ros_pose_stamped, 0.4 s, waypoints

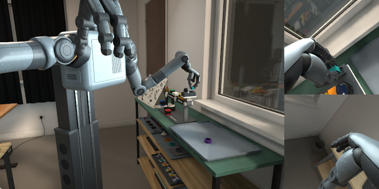R 456 -440 521, 0 0 -100, 98 -18 0, 96, tips 17 -13 122, 29 106 123, 6 107 125, -18 107 121. L 330 635 272, -8 -6 -99, -71 -70 10, 10, tips 17 -33 123, 25 -60 125, 6 -59 124, -14 -43 56. Base. Camera 696 -714 515, -48 85 -21, 87 49 -2
right_pose: {position: {x: 0.4559, y: -0.4403, z: 0.5207}, orientation: {x: -0.768, y: -0.641, z: -0.003, w: 0.000}}
right_gripper: {position: 0.0960}
right_thumb: {thumb_x: 0.0169, thumb_y: -0.0127, thumb_z: 0.1219}
right_index: {index_x: 0.0291, index_y: 0.1060, index_z: 0.1235}
right_middle: {middle_x: 0.0056, middle_y: 0.1070, middle_z: 0.1246}
right_ring: {ring_x: -0.0180, ring_y: 0.1068, ring_z: 0.1211}
left_pose: {position: {x: 0.3303, y: 0.6347, z: 0.2719}, orientation: {x: 0.921, y: -0.386, z: -0.025, w: 0.045}}
left_gripper: {position: 0.0097}
left_thumb: {thumb_x: 0.0168, thumb_y: -0.0332, thumb_z: 0.1228}
left_index: {index_x: 0.0246, index_y: -0.0596, index_z: 0.1249}
left_middle: {middle_x: 0.0056, middle_y: -0.0593, middle_z: 0.1244}
left_ring: {ring_x: -0.0136, ring_y: -0.0430, ring_z: 0.0562}
base: {forward: 0.0000, left: 0.0000, turn_left: 0.000}

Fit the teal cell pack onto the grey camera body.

right_pose: {position: {x: 0.4559, y: -0.4403, z: 0.5207}, orientation: {x: -0.768, y: -0.641, z: -0.002, w: 0.000}}
right_thumb: {thumb_x: 0.0168, thumb_y: -0.0127, thumb_z: 0.1219}
right_index: {index_x: 0.0291, index_y: 0.1059, index_z: 0.1235}
left_pose: {position: {x: 0.3311, y: 0.6337, z: 0.2681}, orientation: {x: 0.920, y: -0.391, z: -0.024, w: 0.035}}
left_gripper: {position: 0.0000}
left_thumb: {thumb_x: 0.0211, thumb_y: -0.0645, thumb_z: 0.1089}
left_index: {index_x: 0.0236, index_y: -0.0422, index_z: 0.1176}
left_middle: {middle_x: 0.0056, middle_y: -0.0430, middle_z: 0.1165}
left_ring: {ring_x: -0.0134, ring_y: -0.0431, ring_z: 0.0563}
